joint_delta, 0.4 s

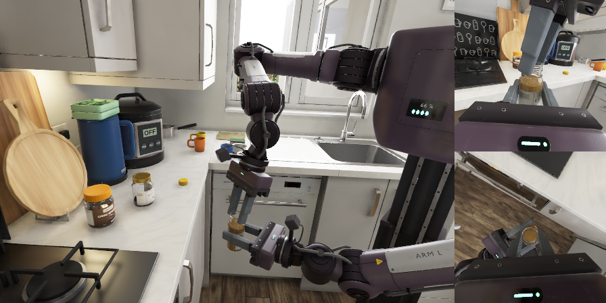R joints 100 69 -116 122 -66 -19 -30, 434 -292 135, 26 -5 -96, -18 -98 0, 33. L joints 48 -6 -118 54 39 9 -112, 438 -302 84, 31 -95 0, -95 -31 0, 42. Torso joints 890. Camera 801 42 477, -65 -68 -34, -73 68 4

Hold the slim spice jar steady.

R499504499502506496497526 L499500500499502502500490
